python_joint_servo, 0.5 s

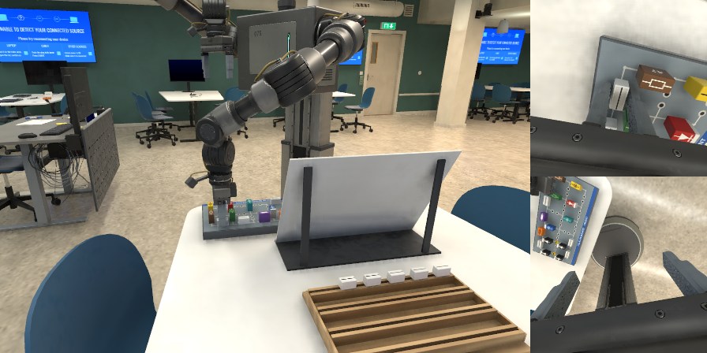R joints 119 15 -80 143 -76 31 -135, 301 -100 455, 0 0 -100, 0 -100 0, 110. L joints 72 12 -113 78 -60 -12 -60, 497 120 45, 0 0 -100, -61 -79 0, 23. Torso joints 830. Base. Camera 1064 794 479, -71 -63 -32, -66 75 0
right.servo_j([2.085, 0.255, -1.388, 2.497, -1.320, 0.536, -2.353])
right.gripper.move(0.110)
left.servo_j([1.261, 0.202, -1.974, 1.360, -1.056, -0.204, -1.056])
left.gripper.move(0.023)
torso.move(0.830)
base.move(0.000, 0.000, 0.000)

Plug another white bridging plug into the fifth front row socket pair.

right.servo_j([2.085, 0.254, -1.388, 2.499, -1.319, 0.535, -2.350])
left.servo_j([1.285, 0.218, -1.962, 1.402, -1.080, -0.201, -1.034])
left.gripper.move(0.036)
